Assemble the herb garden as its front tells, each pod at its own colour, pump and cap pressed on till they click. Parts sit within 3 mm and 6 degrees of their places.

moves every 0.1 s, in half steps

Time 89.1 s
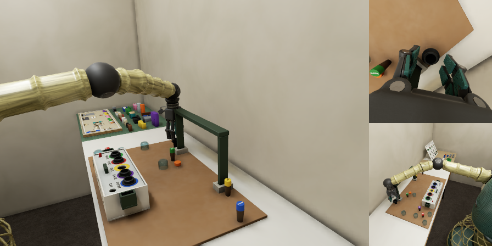C517 R485608553502600501559498581059e432521449

R500528500
R500520500
R498514499
hold
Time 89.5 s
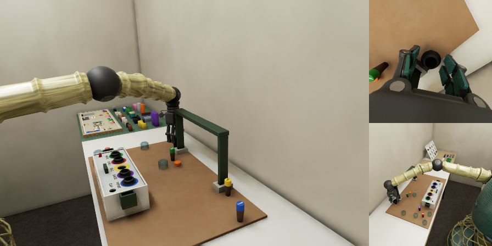C517 R485612553502600500559499581059e432524450

R500502500
R500500500500500500474
hold
hold
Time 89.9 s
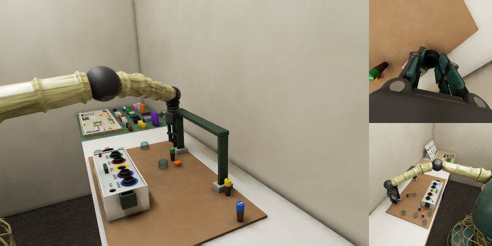C517 R485612553502600500559498581034e432524450

R498504499
hold
hold
R500480500
R500454500
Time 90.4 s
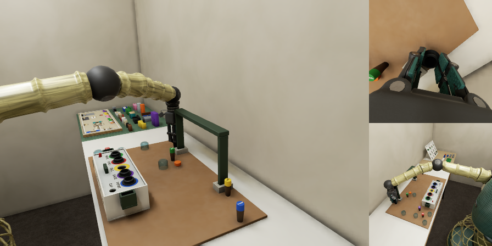C517 R485611553502600500559499581034e432523450

R500420500e499458491
R496400499e498448487
R487396489e502438473
R473402479500502500500e505428458
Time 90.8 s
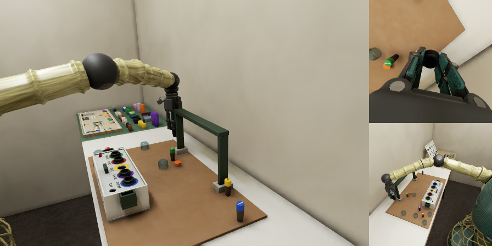C517 R484592553502600500559498581034e432512446

R452422459500504500500e511424434
R434444443500506500500e515426421
R426470430499508502500e514434410
R426488424499508502500e514448410
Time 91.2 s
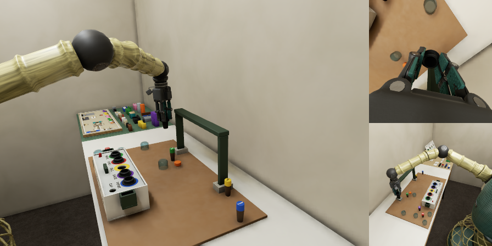C517 R471579542503600501562497578034e434496430

R427498420499506502500
R430500417499506502500
R432502411499508502500e505464411
R438502406499508502500e504470409
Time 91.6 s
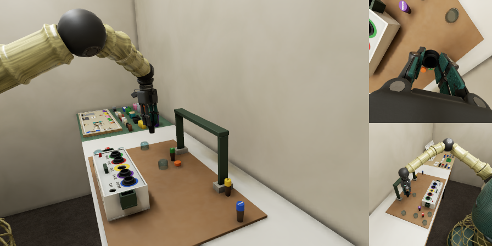C517 R456579524503600501566497575034e436486410

R445502404499508502500e502474410
R449502404499508502500
R452502401499508502500
R457500398499508502500e493482405
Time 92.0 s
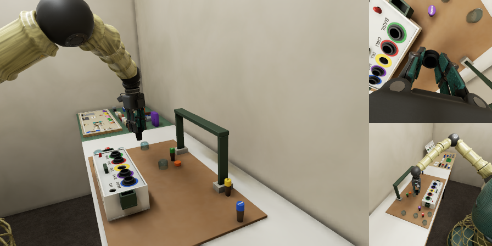C517 R445579503503600501571497571034e435480391

R464502396499508502500e491490403
R471502394499508502500e490496402
R476502391497508501500e487498397
R478502392497508501500
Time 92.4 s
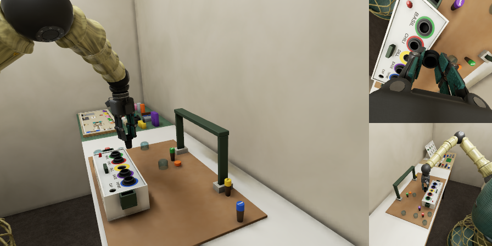C517 R438579480503600501575497566034e432478368

R484504398497506501500
R490510408499506502500e483514410
R496522436e491520438
R498532466497502501500e500516475
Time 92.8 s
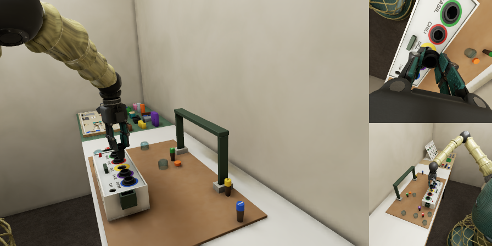C517 R435582462503600502577497563034e429480350

R501524490e505510497
hold
R497500501
hold
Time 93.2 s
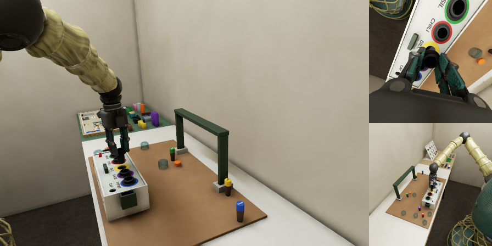C517 R436585460502600500578498563034e430481350

hold
hold
R499500502
R499500504
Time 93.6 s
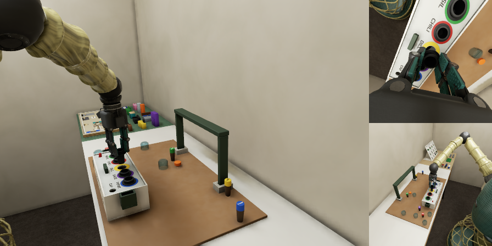C517 R436585460502600500578498563034e430481350

hold
hold
R500498500
hold
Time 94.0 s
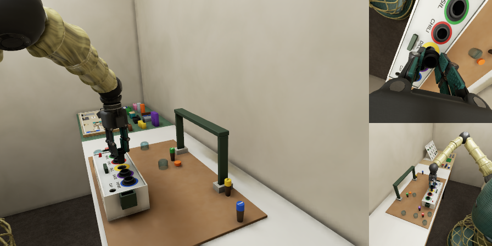C517 R436585461502600500578498563034e430481350

R500506500
R500520500501500503500
R500534500
R500540500
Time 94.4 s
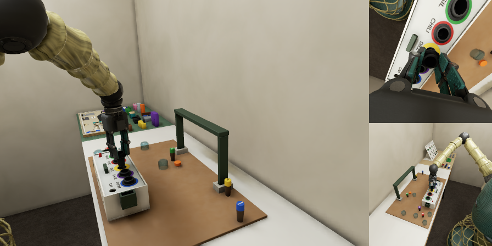C517 R436589460501600501578499563034e431483351

R499540502
R497536501e510520507
R498530499
R500526500
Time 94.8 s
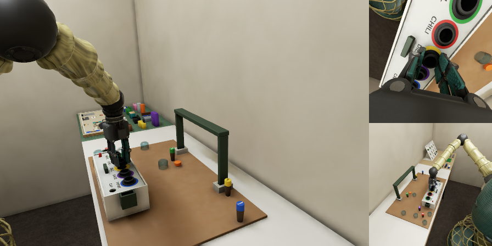C517 R436597461501600501578499563034e433486353

R500520500
R499512502
R497506501
R500504500
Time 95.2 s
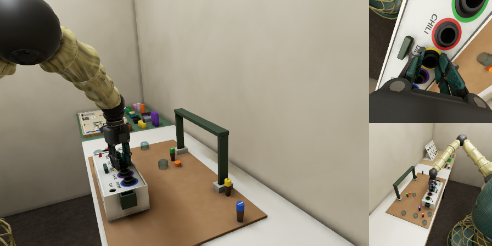C517 R436600461501600501578499563034e433487354

R500504500500500500511
hold
hold
hold
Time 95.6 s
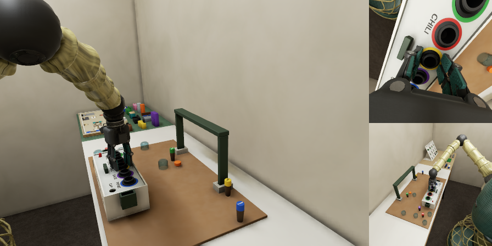C517 R436600461501600501578499563045e434487354

hold
hold
R500480500
R499456504e491484489
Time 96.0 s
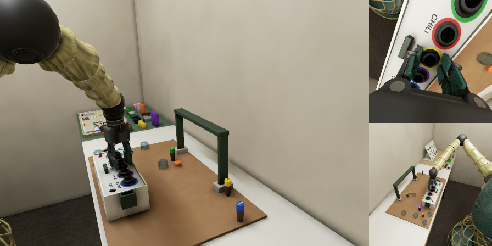C517 R436598461501600501578499563045e433487354

R492438525500504500500e492476506
R487442548500510500500
R484470577500514500500
R478498596500516500500e513480603
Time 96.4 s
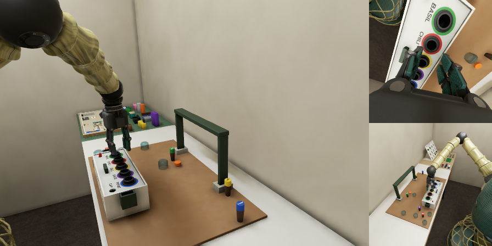C517 R433589473501600501582499557045e432481361

R476516601500518500500e516492614
R476516601500520500500e512496613
R476516600500520500500e506498611
R476514601501518498500e500500609
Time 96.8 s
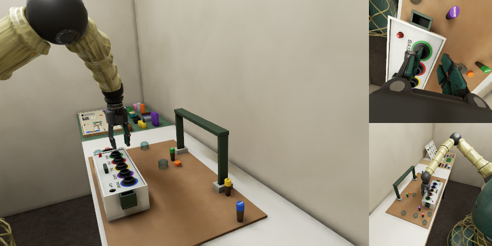C517 R428592494501600500590499544045e435479386

R475516603501518498500e497504608
R476516601502518501500e494508603
R476518593502518501500e492512596
R481520580501516498500e492514584
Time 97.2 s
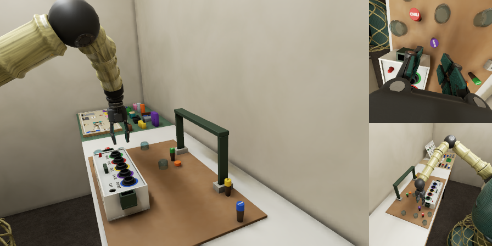C517 R423596515501600500595499532045e434481409

R487528553501510498500
R493532527
R498522508502502501500
hold
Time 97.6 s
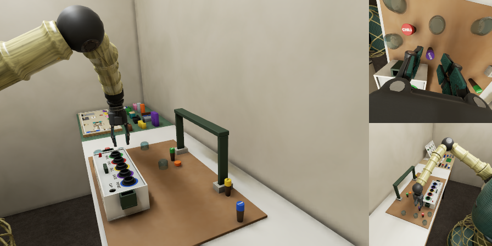C517 R422601521501600500596499528045e433484418

R501500498
hold
hold
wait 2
R499498497
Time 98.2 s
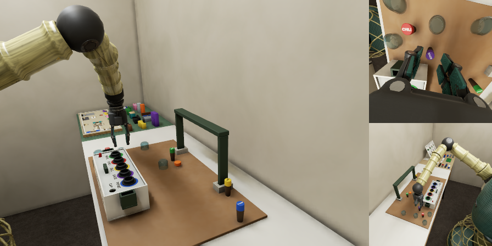C517 R422601521501600500596499528045e433484418

hold
hold
hold
R499520502
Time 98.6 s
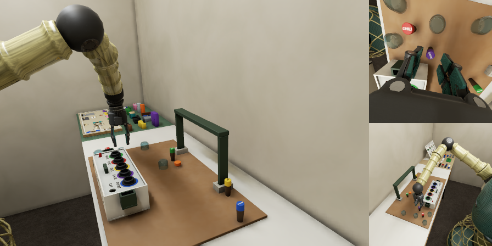C517 R422601521501600500596499528045e433484417

R497538501
R498542499e506524514
R500532500e508522509
R500524500
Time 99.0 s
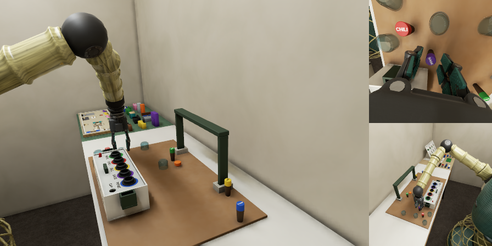C517 R421609521501600500596499528045e434488420

R500516500500500500500
R500510500
hold
hold
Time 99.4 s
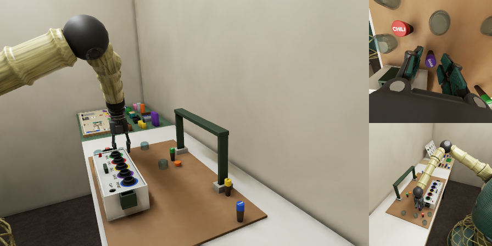C517 R422611521501600500596499528045e435489421

R498498499500500500475
hold
hold
hold
hold
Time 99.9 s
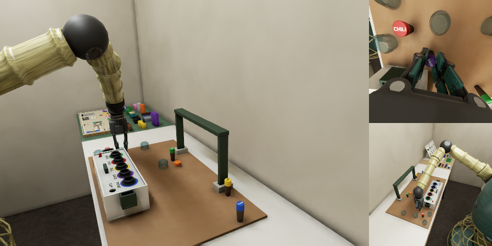C517 R421611520501600500596499528021e435489421

hold
R500476500
R500450500
R501422496e490462472
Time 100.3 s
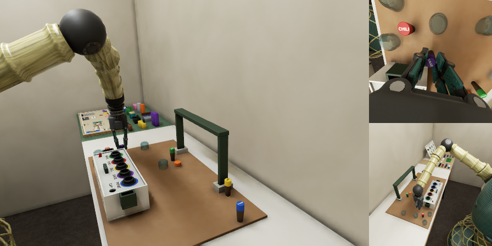C517 R422604520501600500596499529021e434486419

R504408489e490458459
R510406470e491454443
R515416446e494458427
R520436425e497468411
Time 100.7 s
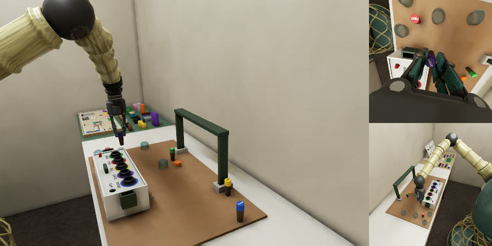C517 R424585512502600500596499529021e432476407

R525458409e499480399
R528478400e500490395
R529488396e498496394
R527492395e496500394
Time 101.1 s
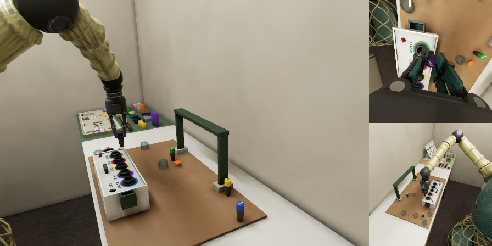C517 R430580490501600500596499528021e432473384

R527490397498500499500e492504394
R529492398e490508394
R529492396e486512393
R529492396e481514391
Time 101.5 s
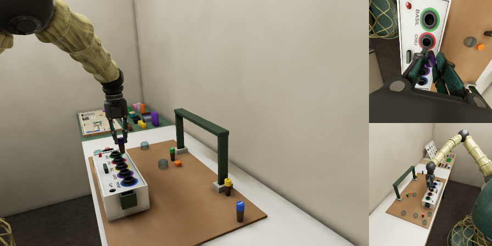C517 R436578468501600500596499529021e429475360

R529492398e476518393
R525496403e476522400
R523500415e478524413
R517516440e486522445
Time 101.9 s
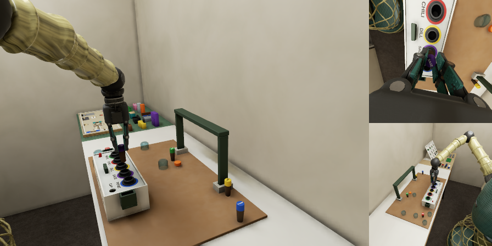C517 R441578448501600501596499529021e424480338

R509528471e499518479
R503522490
hold
hold
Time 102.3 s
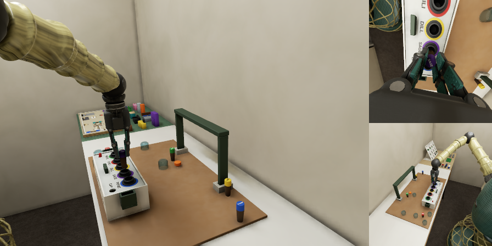C517 R442581446501600500596499529021e424482335

hold
hold
R501500504
hold
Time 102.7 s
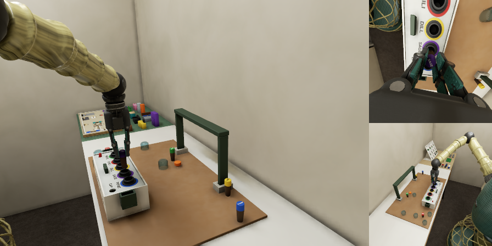C517 R442581446501600500596499529021e424482335

hold
hold
R499514502
R499530502501500498500
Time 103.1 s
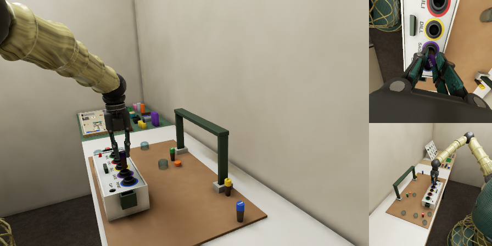C517 R442583446501600500596499529021e424482336

R497540501
R498542499
R498540499e512518508
R500534500e511518506
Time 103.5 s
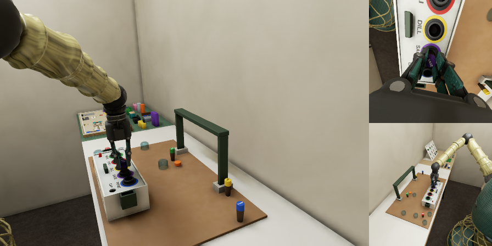C517 R442592446502600500596498529021e427485338

R500530500
R499524502
R497516501
R498510499
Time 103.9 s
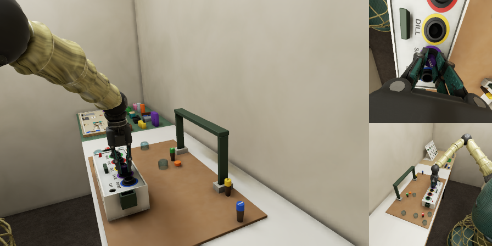C517 R442597446502600500596498528021e428487340

R500506500
R500504500500500500512
hold
hold
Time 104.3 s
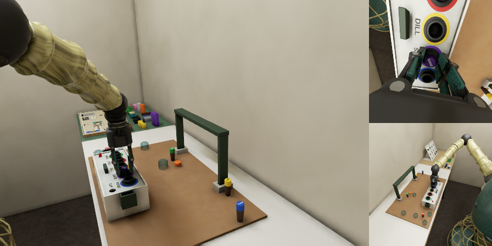C517 R442598446502600500596498528033e428487340

hold
hold
hold
hold
R499474502
